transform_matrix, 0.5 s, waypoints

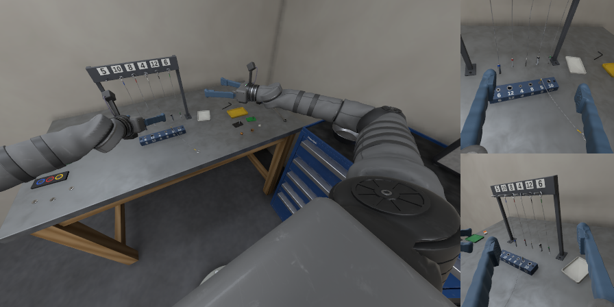R 690 -346 273, 85 52 -6, 52 -85 -1, 120. L 720 -33 206, 79 -43 -43, -47 -88 2, 124. Camera 87 -42 566, 58 -36 -73, -53 -85 0
right matrix: 0.056 0.523 0.850 0.690 0.024 -0.852 0.523 -0.346 0.998 -0.009 -0.060 0.273; gripper: 0.120
left matrix: 0.386 -0.469 0.795 0.720 -0.186 -0.883 -0.431 -0.033 0.904 0.018 -0.428 0.206; gripper: 0.124

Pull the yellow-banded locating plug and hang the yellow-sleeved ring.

right matrix: 0.000 0.573 0.820 0.663 -0.004 -0.820 0.573 -0.398 1.000 -0.003 0.002 0.303; gripper: 0.124
left matrix: 0.483 -0.335 0.809 0.775 -0.167 -0.942 -0.291 -0.117 0.859 0.005 -0.511 0.179
